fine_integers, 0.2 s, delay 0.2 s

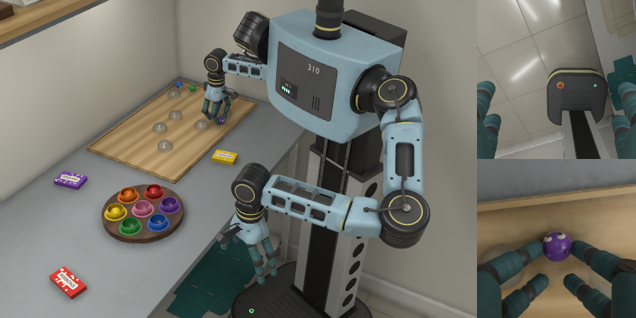R -9 -513 32, 0 0 -100, 96 26 0, 23, tips 18 -19 131, 19 20 131, -19 15 130, -19 -16 130. L 410 150 135, 0 0 -100, 0 -100 0, 112, tips 19 66 131, 19 -66 131, -19 -66 131, -19 66 131. Base. Camera 986 787 1051, -52 -61 -59, -77 64 2
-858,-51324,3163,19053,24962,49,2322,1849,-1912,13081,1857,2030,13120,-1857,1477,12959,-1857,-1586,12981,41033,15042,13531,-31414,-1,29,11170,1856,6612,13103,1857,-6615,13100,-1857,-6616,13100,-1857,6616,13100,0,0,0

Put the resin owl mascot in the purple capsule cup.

-810,-51256,6286,19210,24938,-32,822,1849,-1277,12858,1857,1086,12784,-1857,1018,12796,-1857,-1162,12821,41043,15042,13530,-31417,-1,17,11170,1857,6612,13103,1857,-6616,13100,-1857,-6616,13100,-1857,6616,13100,0,-1,1
